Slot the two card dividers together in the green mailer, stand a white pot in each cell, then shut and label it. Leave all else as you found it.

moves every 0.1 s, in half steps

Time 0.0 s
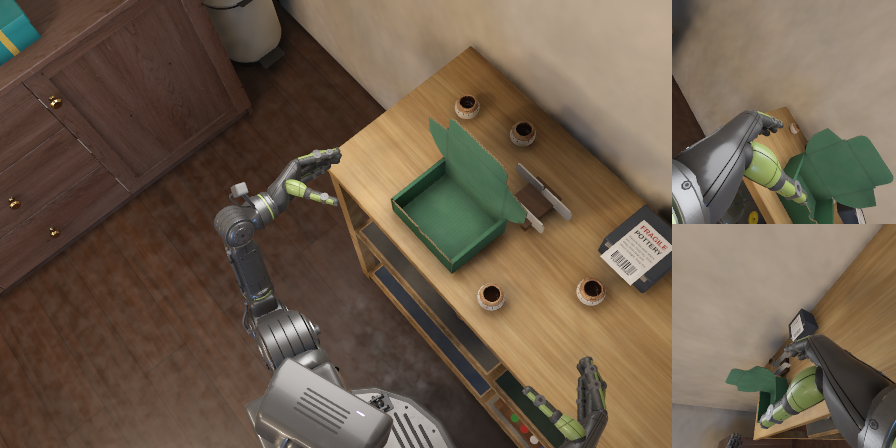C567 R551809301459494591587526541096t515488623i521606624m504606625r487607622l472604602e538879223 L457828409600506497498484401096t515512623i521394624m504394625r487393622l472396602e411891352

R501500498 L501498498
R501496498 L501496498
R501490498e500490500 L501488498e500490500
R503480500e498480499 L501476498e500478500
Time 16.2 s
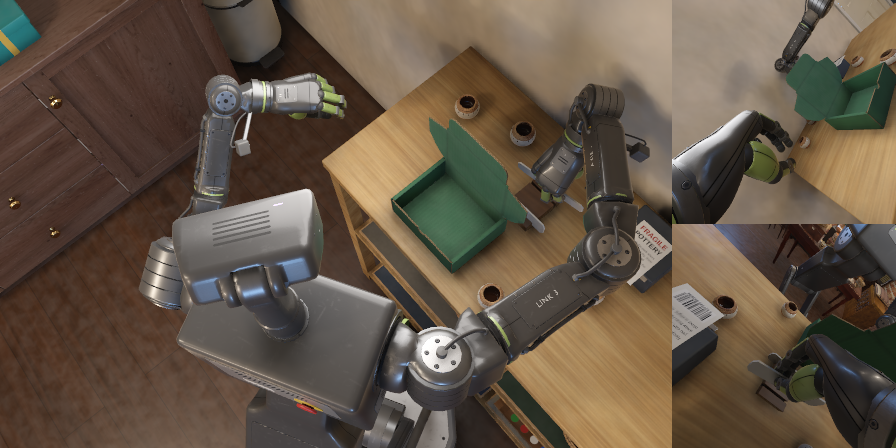C567 R567836396508599509432512428000t515540624i524552625m507553625r490543556l478542551e568779340 L458814438551584520414550511016t515469624i524438625m506438625r490460566l479461560e389832381

R522478464499462502500e516458480
R522478464500464500500e516460480
R522478464500464500500e515460479
R522478464499462502500e512458479
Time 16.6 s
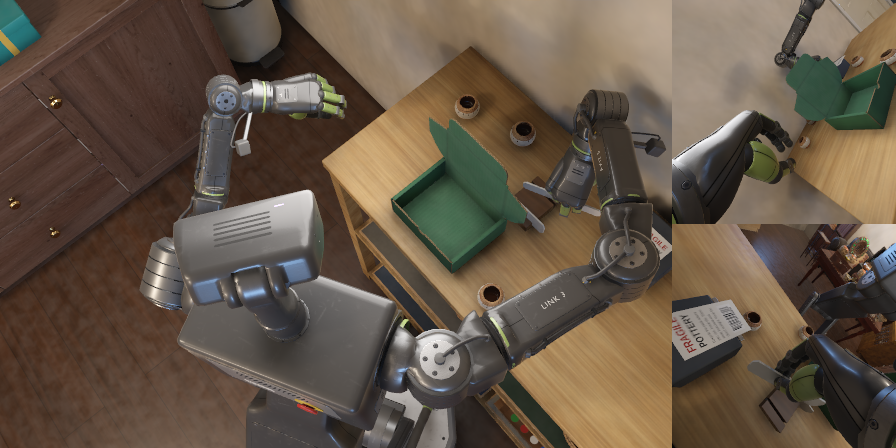C567 R572831389505599511454512412000t515540624i524552625m507553625r490543556l478542551e573770335 L458814438551584520414550511016t515469624i524438625m506438625r490460566l479461560e389832382

R520480462499462502500e512460479
R517480463499464502500e508462478
R515482466499464502500e509468476
R509482466500462500500e509470474
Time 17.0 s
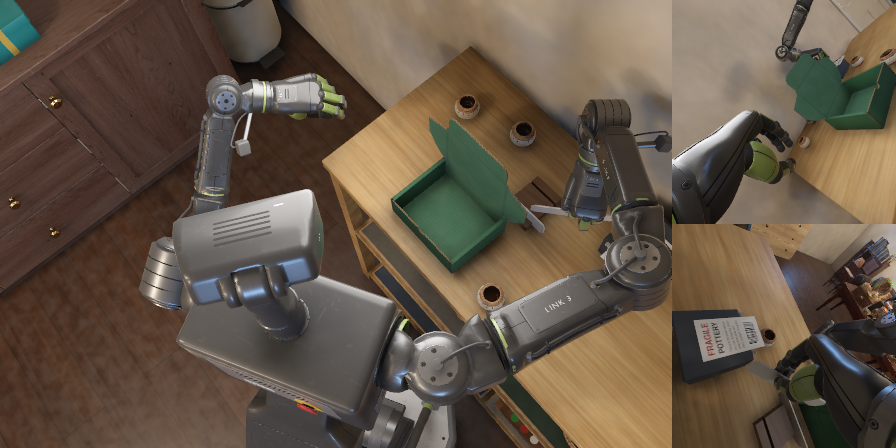C567 R576828381501599511481511403000t515540624i524552625m507553625r490543556l478542551e575762329 L458814438551584520414550511016t515469624i524438625m506438625r490460566l479461560e389832381

R502480466500462500500e509476476
R495484468497464500500
R491486470497464500500
R484490469497464500500
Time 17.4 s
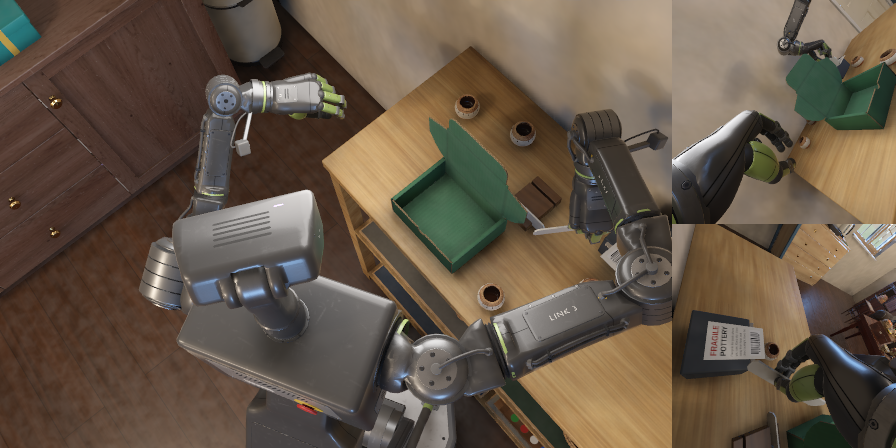C567 R576825374498599510509511401000t515540624i524552625m507553625r490543556l478542551e577758322 L458814438551584520414550511016t515469624i524438625m506438625r490460566l479461560e389832381

R477488471497462500500
R471490472497462500500
R466492472497464500500e501480486
R460492473497464500500e498472493
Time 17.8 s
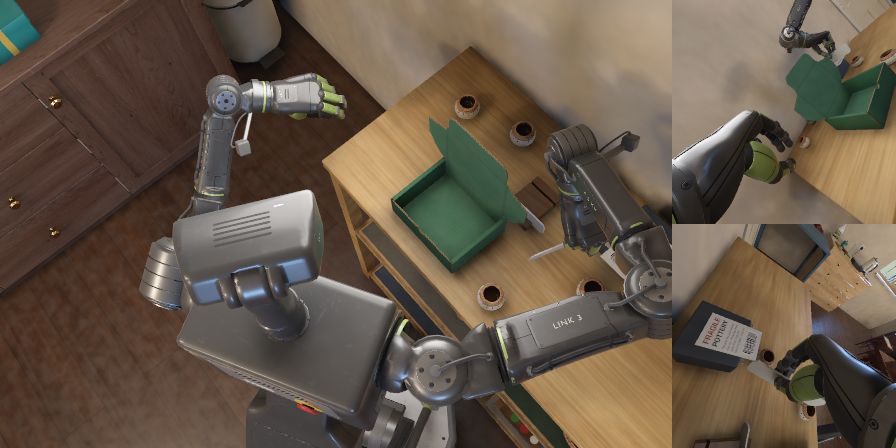C567 R570823368496600508536509407000t515540624i524552625m507553625r490543556l478542551e578755318 L458814438551584520414550511016t515469624i524438625m506438625r490460566l479461560e389832381

R453494475497464500500
R446496474497464500500
R442498476496464499500
R441498481496462499500
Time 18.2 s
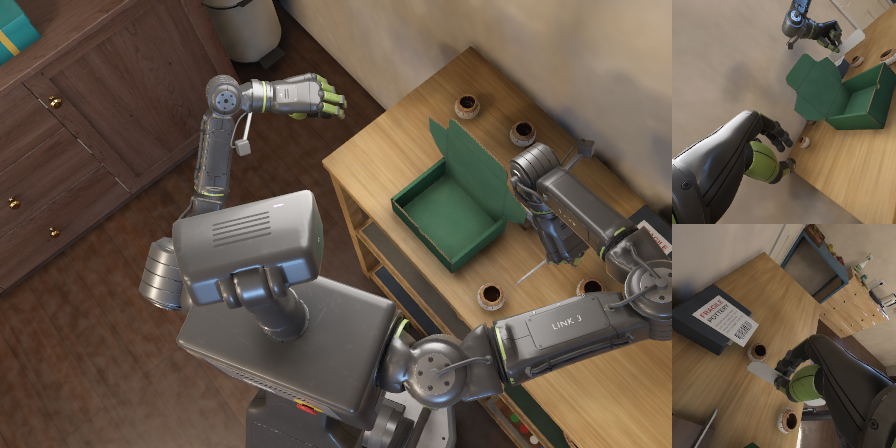C567 R560823363495600504560506421000t515540624i524552625m507553625r490543556l478542551e578753317 L458814438551584520414550511016t515469624i524438625m506438625r490460566l479461560e389832381

R440498485498462499500
R441498491498464499500
R443500495498464499500
R446500500497464500500e479484545
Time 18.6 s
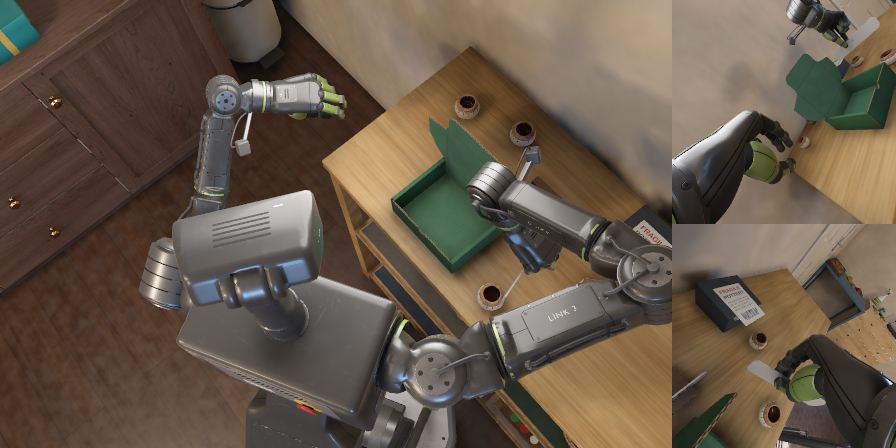C567 R547823360496600501580504441000t515540624i524552625m507553625r490543556l478542551e576752323 L458814438551584520414550511016t515469624i524438625m506438625r490460566l479461560e389832381

R448500504497464500500e471468551
R450500511498462499500e469472554
R451500517500462497500
R454502522500462497500
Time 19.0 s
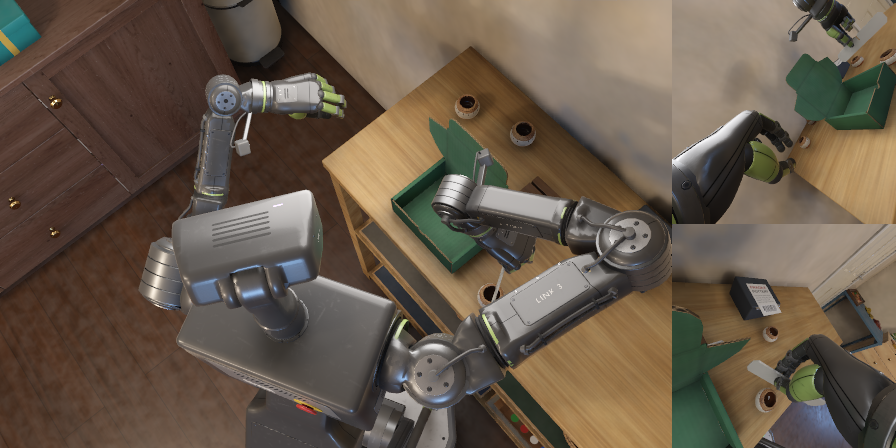C567 R536823363498600498594502465000t515540624i524552625m507553625r490543556l478542551e570747334 L458814438551584520414550511016t515469624i524438625m506438625r490460566l479461560e389832381

R456502526501464498500
R458502533501464498500
R460502540501462498500
R462502544501462498500
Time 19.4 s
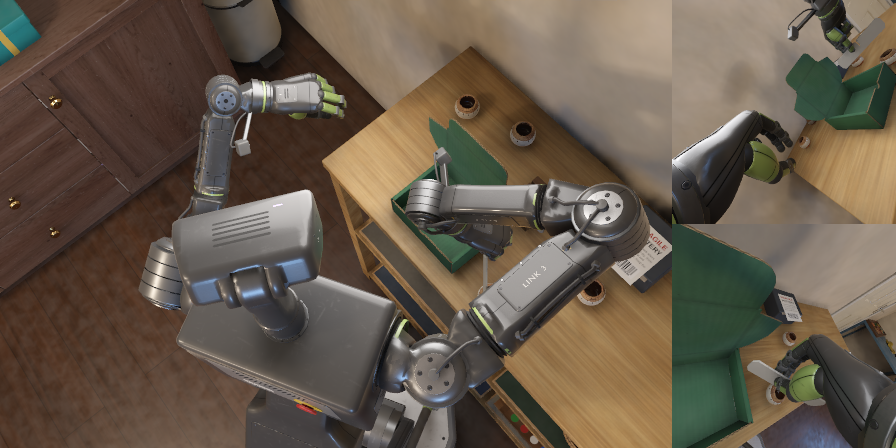C567 R527824370500600498600500493000t515540624i524552625m507553625r490543556l478542551e564746345 L458814438551584520414550511016t515469624i524438625m506438625r490460566l479461560e389832381

R465502546501464498500
R465502549501464498500
R466502552503462497500
R466504552503462497500
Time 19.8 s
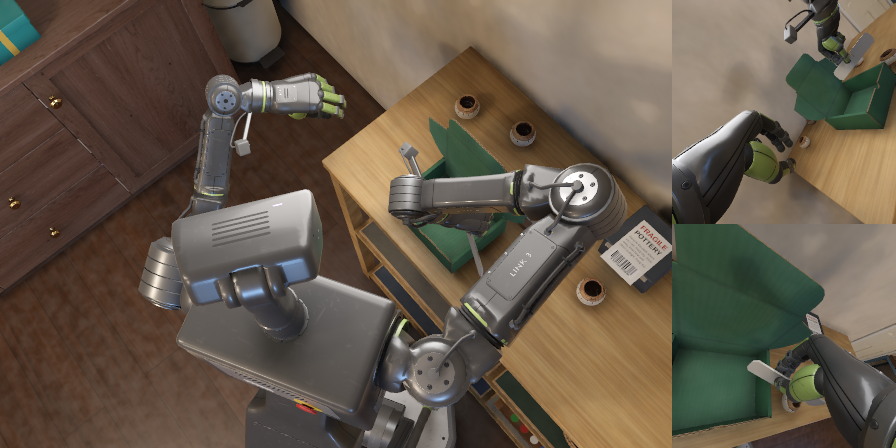C567 R519825381503600499598498521000t515540624i524552625m507553625r490543556l478542551e557746352 L458814438551584520414550511016t515469624i524438625m506438625r490460566l479461560e389832381

R467504550504464498500
R467502550503464500500
R467504550501462498500
R471510546503466497500
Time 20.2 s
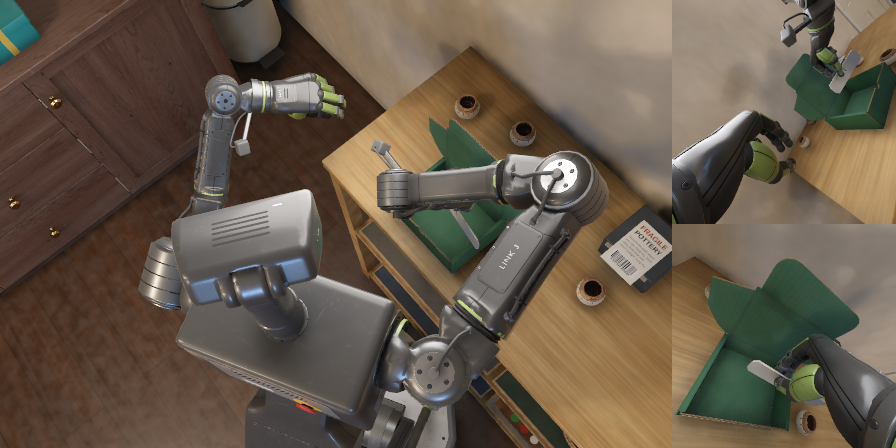C567 R512826393504600501588496547000t515540624i524552625m507553625r490543556l478542551e552746357 L458814438551584520414550511016t515469624i524438625m506438625r490460566l479461560e389832381

R475516537504472498500
R485528521503482500500
R495536506
R500524497
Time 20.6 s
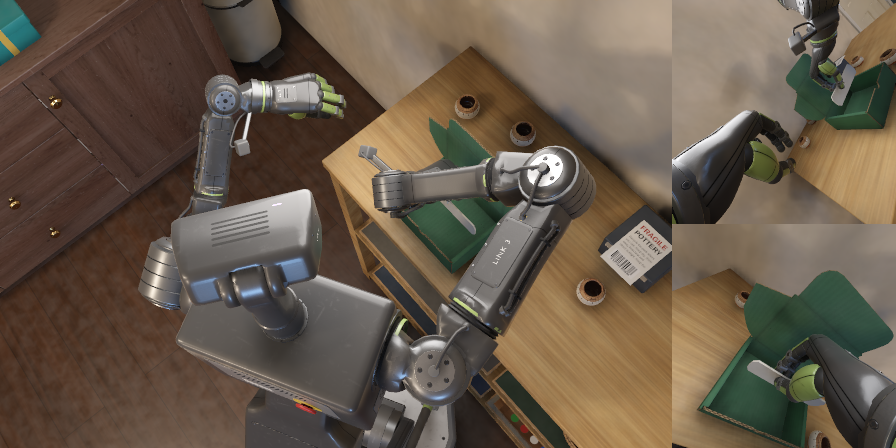C567 R508832399505600503580494559000t515540624i524552625m507553625r490543556l478542551e549750361 L458814438551584520414550511016t515469624i524438625m506438625r490460566l479461560e389832381

R500508497
hold
hold
hold
R503498497
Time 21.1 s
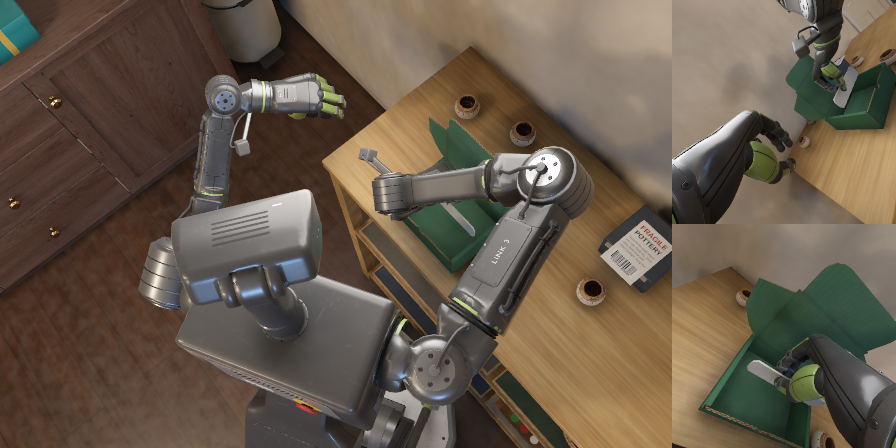C567 R508834399505600503581494559000t515540624i524552625m507553625r490543556l478542551e549751361 L458814438551584520414550511016t515469624i524438625m506438625r490460566l479461560e389832381

R502506501t502515494i498493497m499494497
R501524506504498498500t502513496m499495498
R499542507506498499500t502512496i499494498
R499550504t502511496m499496498
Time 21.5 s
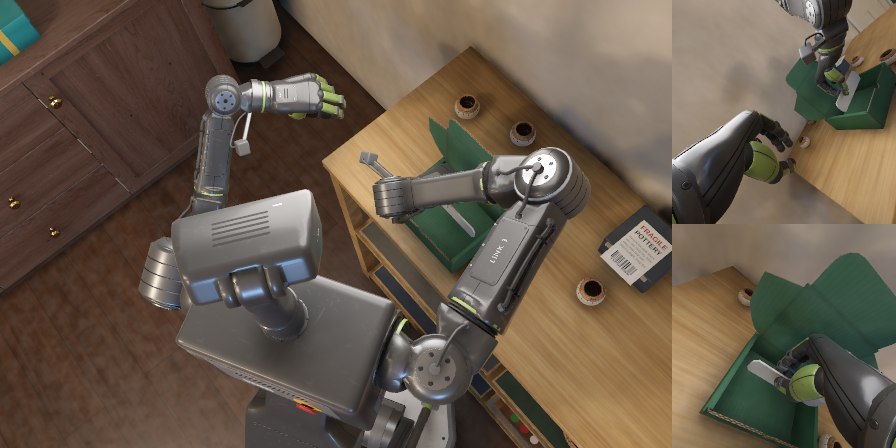C567 R508839400505600505580493559000t515540624i524553625m506553625r490543556l478542551e548754362 L458814438551584520414550511016t515469624i524438625m506438625r490460566l479461560e389832381

R498548499501500498500
R500540497
R501530496t502510497i498494498m500496498
R501518498
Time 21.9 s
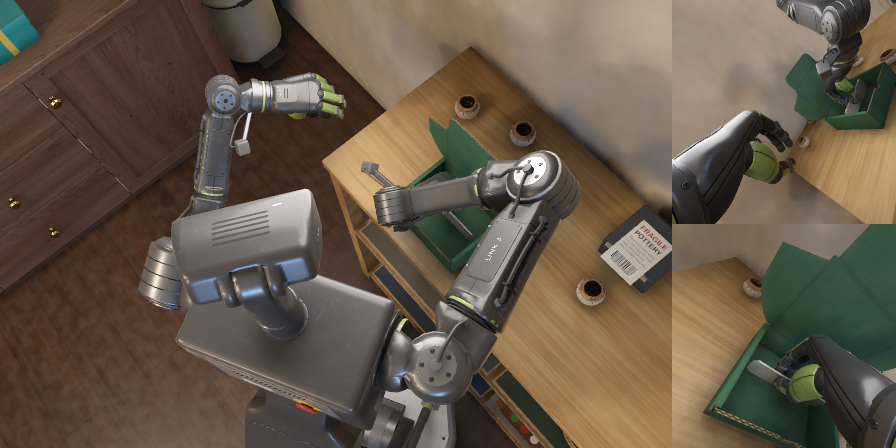C567 R508848401506600505580492559000t515540624i524553626m506553625r490543556l478542551e546761364 L458814438551584520414550511016t515469624i524438625m506438625r490460566l479461560e389832381

R501512498
R500510497
R500510497t501510497
R501510498
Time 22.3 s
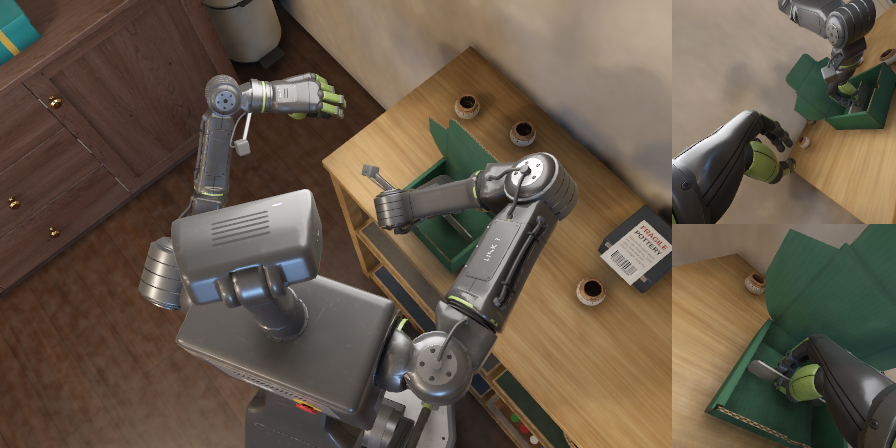C567 R508851401506600505580492559000t515539624i524553626m506553625r490543556l478542551e545763365 L458814438551584520414550511016t515469624i524438625m506438625r490460566l479461560e389832381

R501506498
R501504496
hold
hold
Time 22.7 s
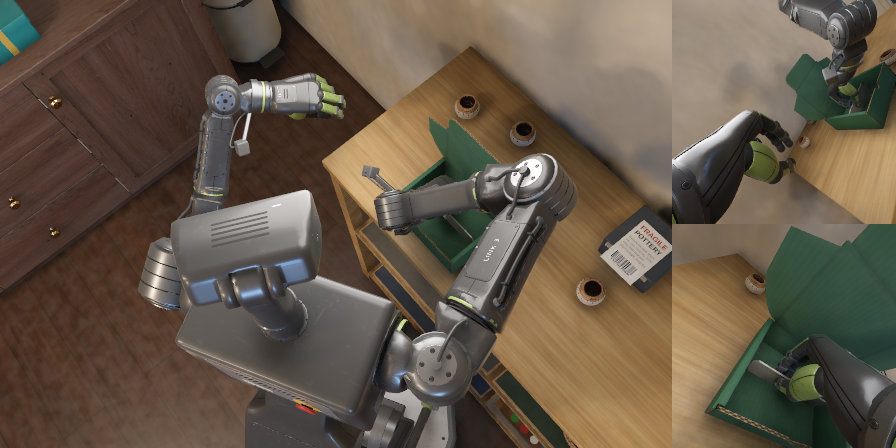C567 R508851401506600506580492559000t515539624i524553626m506553625r490543556l478542551e545763365 L458814438551584520414550511016t515469624i524438625m506438625r490460566l479461560e389832381

Rt501505498i499497499m500498499
Rt500499500i500499500m500499500
Rt500498500i500502500m500502500
Rt500496500i500506500m500505500
Rm500504500
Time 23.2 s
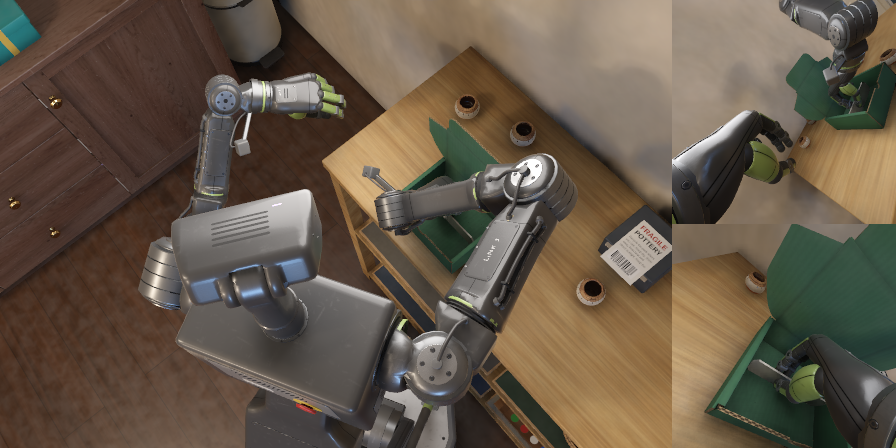C567 R508852401506600505580492559003t515537624i524555626m506555625r490543556l478542551e545764365 L458814438551584520414550511016t515469624i524438625m506438625r490460566l479461560e389832381

Rt500498500r500499501l500500501
Rr500498504l501498503
Rr500499503l501497504
Ri500500499r500499506l500499504
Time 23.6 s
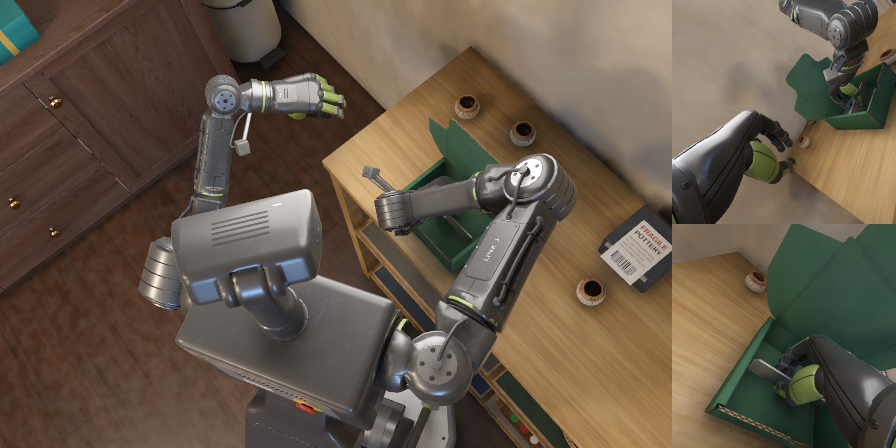C567 R508852400506600505580492559008t515535624i524559626m506558625r490542559l478540554e545764365 L458814438551584520414550511016t515469624i524438625m506438625r490460566l479461560e389832381

Rm500501500l500500502
Rr500500502l500500502
Rr500500502
Rr500500502l501500502
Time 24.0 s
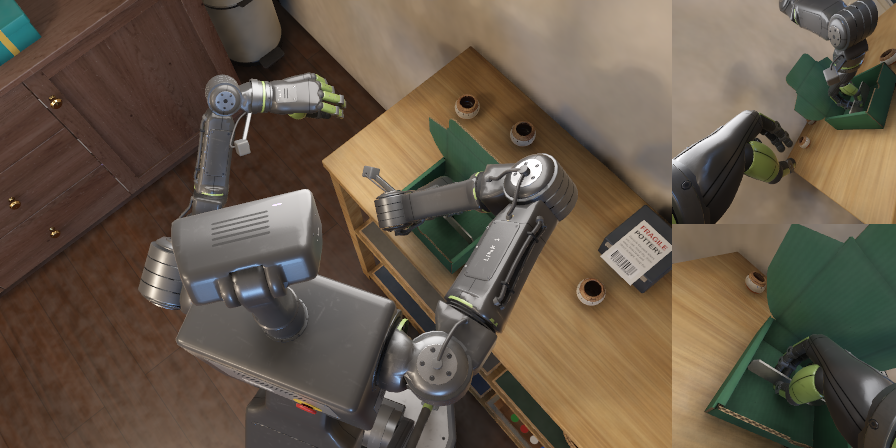C567 R508852400506600505580492559009t515535624i524559625m506559625r490541563l478540557e545764365 L458814438551584520414550511016t515469624i524438625m506438625r490460566l479461560e389832381

hold
Rr500500502l501500502
hold
R503498497r500499501
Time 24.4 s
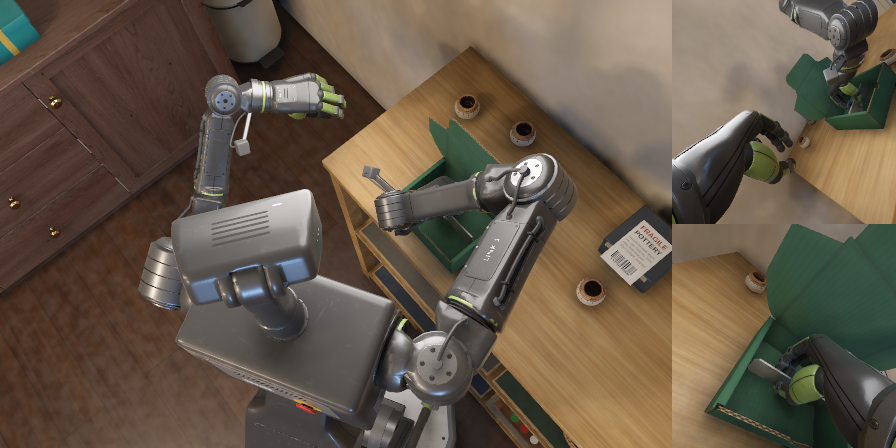C567 R508852400506600505580492559009t515535624i524559625m506559625r490541565l479539559e545764365 L458814438551584520414550511016t515469624i524438625m506438625r490460566l479461560e389832381

Rr500499501l500500501
hold
hold
hold
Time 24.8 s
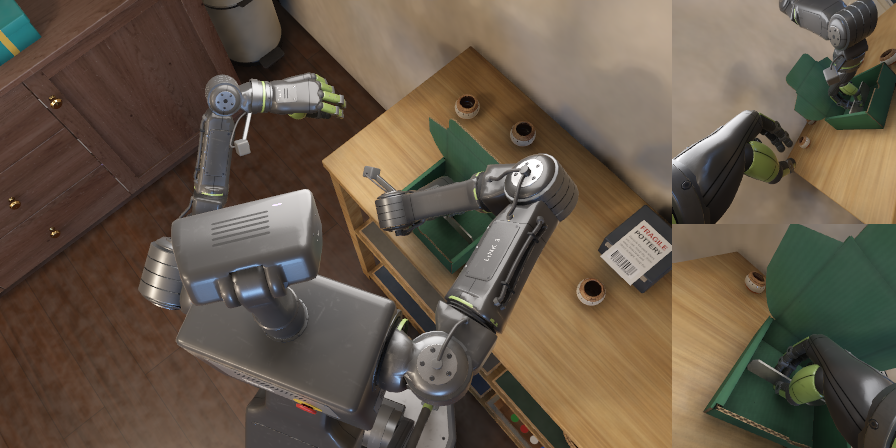C567 R509852400506600505580492559009t515535624i524559625m506559625r490540566l479539560e545764365 L458814438551584520414550511016t515469624i524438625m506438625r490460566l479461560e389832381

hold
hold
R501480498t500497500i500504500m500504500
R501462498
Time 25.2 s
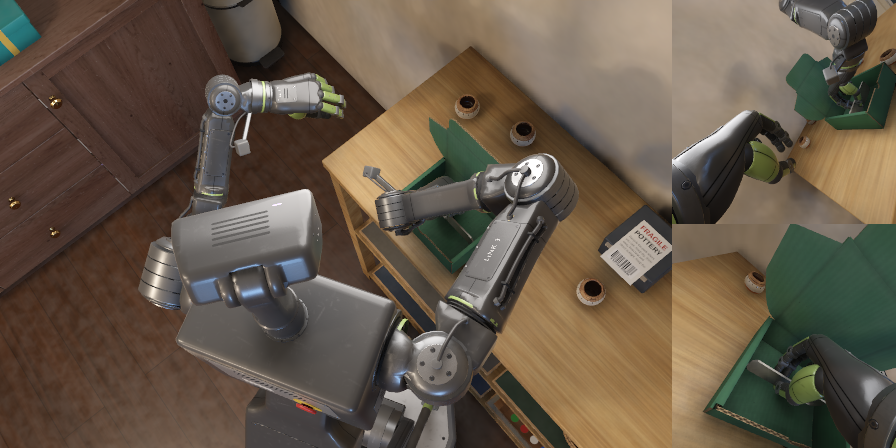C567 R509851400506600505580492559010t515534624i524559625m506559625r490540566l479539560e546763365 L458814438551584520414550511016t515469624i524438625m506438625r490460566l479461560e389832381

R506458492502506501500t500497500
R514462480500512503500
R526468467500522503500
R537472458502530504500
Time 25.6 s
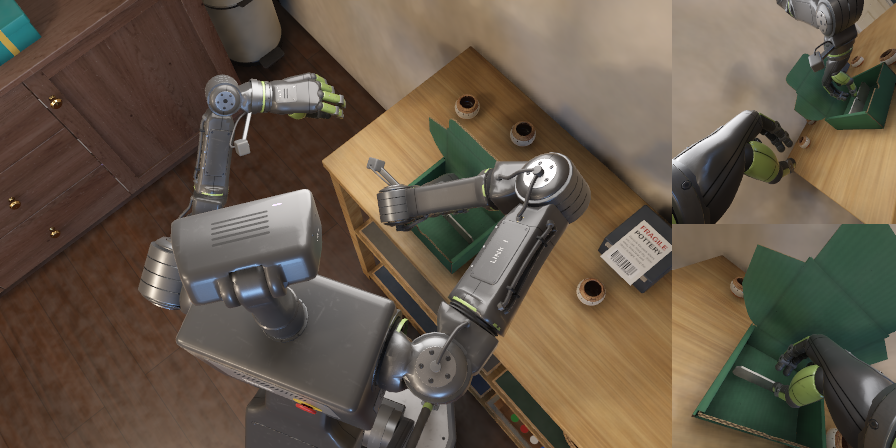C567 R512843397505600505585493552016t515531624i524563625m506562625r490540566l479539560e549758361 L458814438551584520414550511016t515469624i524438625m506438625r490460566l479461560e389832381

R540474450501534506500
R542474449501538506500
R544472448501538506500
R544474448501538506500
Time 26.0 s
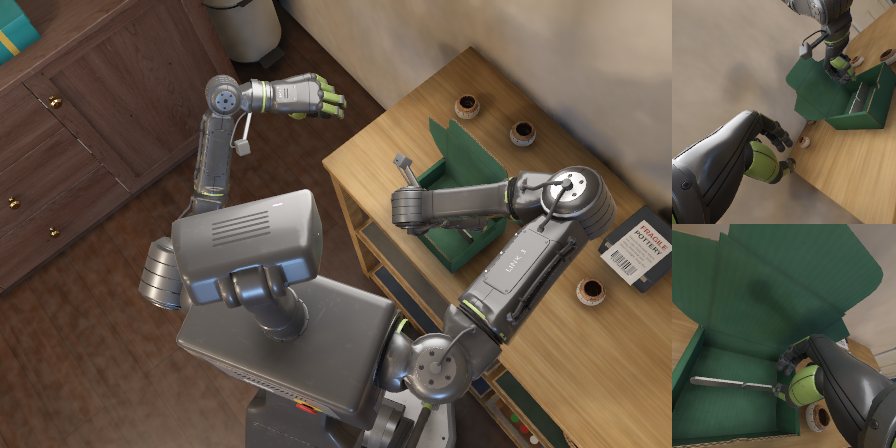C567 R521837386502600506596497527016t515531624i524563625m506563625r490540566l479539560e558756354 L458814438551584520414550511016t515469624i524438625m506438625r490460566l479461560e389832381

R543474447501538506500
R542474449501538506500
R543474453499536504500
R542478457499536504500
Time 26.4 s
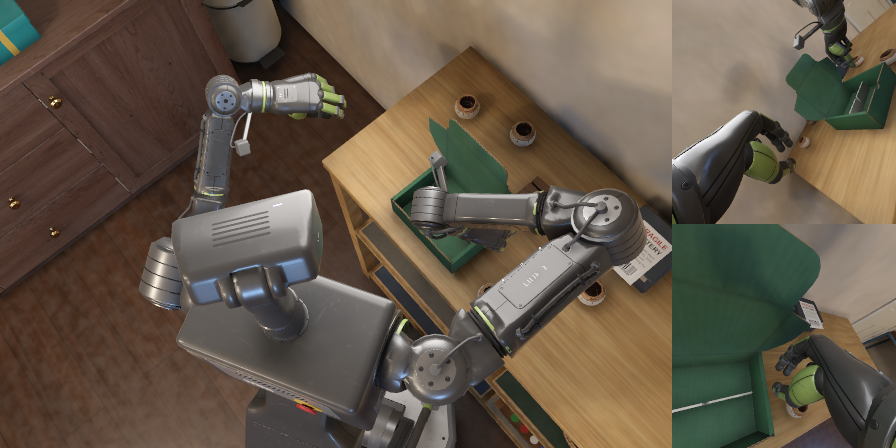C567 R530832376499600506600501499016t515531624i524563625m506563625r490540566l479539560e567754343 L458814438551584520414550511016t515469624i524438625m506438625r490460566l479461560e389832381

R543480463499538504500
R542482467499538504500
R540484473500538503500
R540486479499538502500
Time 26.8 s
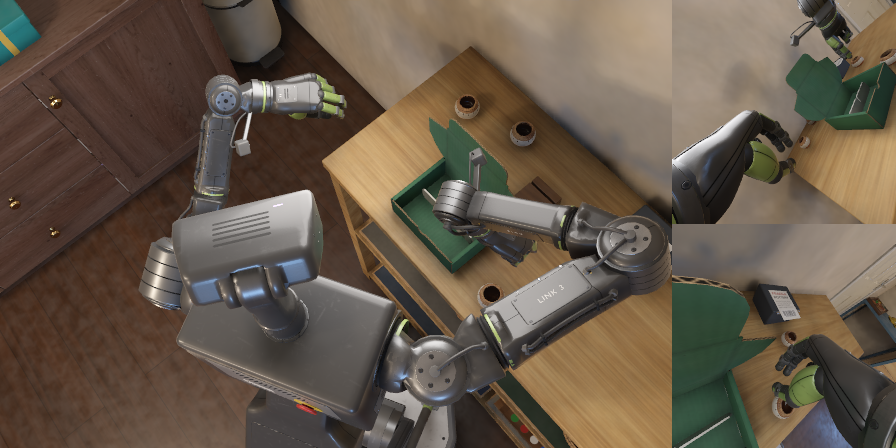C567 R539828369497600507595505471016t515531624i524563625m506563625r490540566l479539560e573753332 L458814438551584520414550511016t515469624i524438625m506438625r490460566l479461560e389832381

R541488484497538503500
R541490487497538503500
R540492491499536502500
R538494497499536502500
